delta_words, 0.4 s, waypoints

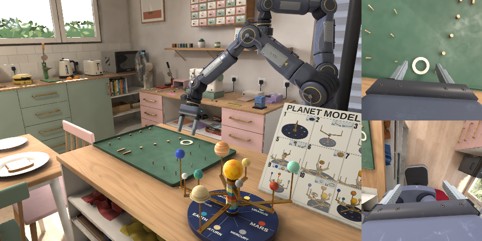R 423 70 1430, 0 100 0, 48 0 88, 110. L 14 411 1182, -27 91 -30, -74 0 67, 74. Base. Camera 1317, -1 29 96, 100 3 0

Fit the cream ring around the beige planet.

R right 0 L down 46 near 1 B500500500
